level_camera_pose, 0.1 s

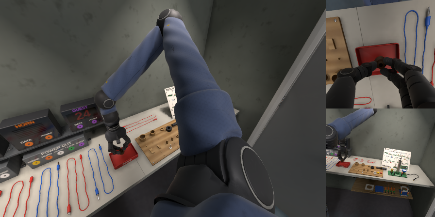R -266 612 466, -1 100 0, -90 0 -44, 10, tips 0 -20 177, 15 16 178, -15 9 177. Base. Head -57 33. Camera 700, 0 55 83, 100 0 0
R434653367499600500410500456010t500500500i500500500m500500500 B500500500 E500500

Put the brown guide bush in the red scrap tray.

R435659369499600500410499456000t500502500i500496499m500501500
